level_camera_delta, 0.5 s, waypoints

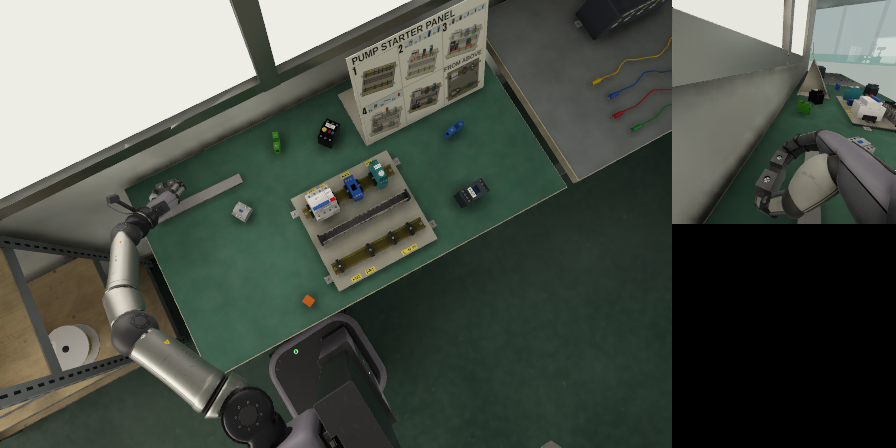R -481 1130 297, -24 71 66, 94 -1 34, 47, tips 12 8 104, 20 68 105, 5 67 105, -8 36 47. Base. Camera 1204, 0 99 16, 100 0 0

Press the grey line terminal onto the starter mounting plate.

R551322413500440500486t501522496i499488498m500488497r500500500 B500500500
